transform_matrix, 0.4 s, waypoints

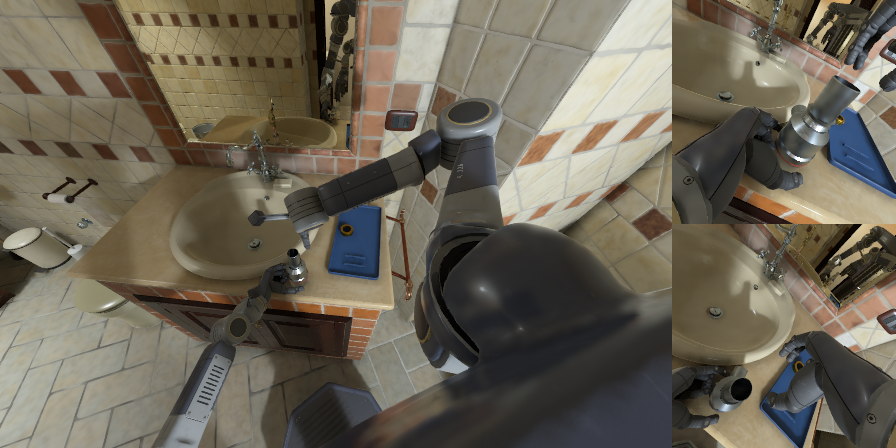R 474 -204 180, 1 0 -100, 89 -46 1, 60, tips 15 9 124, 24 84 126, 7 84 125, -10 40 66, -21 39 60. L 458 -136 28, -11 -86 -50, -99 13 0, 48, tips 15 -3 124, 15 -90 126, 7 -43 74, -10 -40 66, -21 -39 59. Base. Head -35 48. Camera 98 -45 671, 55 -38 -75, -57 -82 0
right matrix: 0.456 0.890 0.007 0.474 0.890 -0.456 0.000 -0.204 0.003 0.006 -1.000 0.180; gripper: 0.060; thumb: 0.015 0.009 0.124; index: 0.024 0.084 0.126; middle: 0.007 0.084 0.125; ring: -0.010 0.040 0.066; little: -0.021 0.039 0.060
left matrix: -0.063 -0.992 -0.111 0.458 -0.497 0.128 -0.858 -0.136 0.865 0.001 -0.501 0.028; gripper: 0.048; thumb: 0.015 -0.003 0.124; index: 0.015 -0.090 0.126; middle: 0.007 -0.043 0.074; ring: -0.010 -0.040 0.066; little: -0.021 -0.039 0.059
base: 0.000 0.000 0.000
head: -0.604 0.840

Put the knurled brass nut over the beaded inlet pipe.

right matrix: 0.533 0.846 0.002 0.517 0.846 -0.533 0.002 -0.343 0.002 0.000 -1.000 0.099; index: 0.024 0.084 0.125; ring: -0.010 0.040 0.065; little: -0.021 0.039 0.059
left matrix: -0.063 -0.992 -0.112 0.458 -0.497 0.128 -0.858 -0.137 0.865 0.002 -0.501 0.028; index: 0.015 -0.091 0.126; ring: -0.010 -0.040 0.065; little: -0.022 -0.039 0.058
